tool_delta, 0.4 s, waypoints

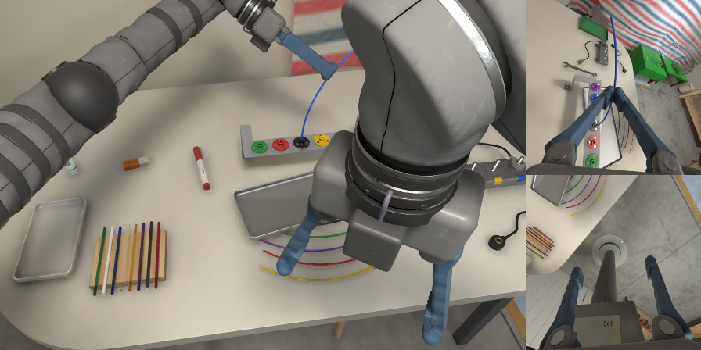R 82 345 168, 0 100 0, 88 0 -47, 124. L 116 438 661, 80 55 -26, -3 -40 -91, 0. Camera 1510, -1 74 67, 100 2 0

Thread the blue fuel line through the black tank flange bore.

R500500500 L490500500500504502500
